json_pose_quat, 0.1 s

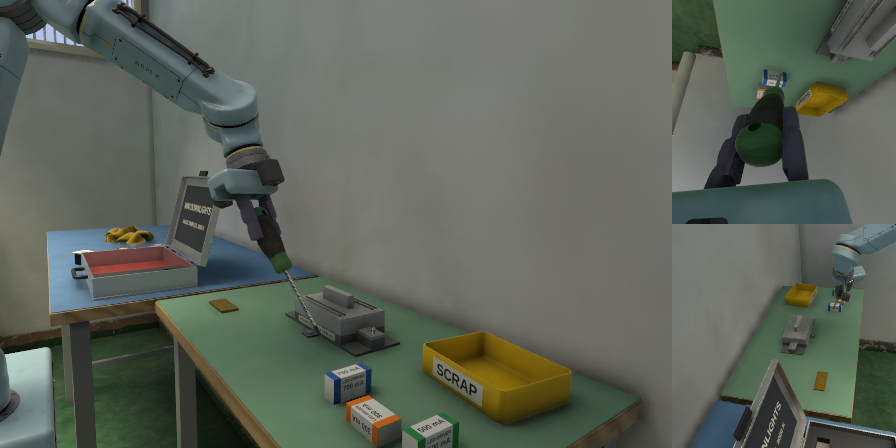R 464 -161 196, 16 -39 -91, 89 45 -3, 31. Base. Camera 192 -733 278, 56 82 -12, 83 -56 1
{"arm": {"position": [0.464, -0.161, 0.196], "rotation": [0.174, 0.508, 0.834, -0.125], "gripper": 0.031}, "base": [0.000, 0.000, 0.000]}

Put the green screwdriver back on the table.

{"arm": {"position": [0.474, -0.154, 0.174], "rotation": [0.193, 0.602, 0.758, -0.163], "gripper": 0.022}}
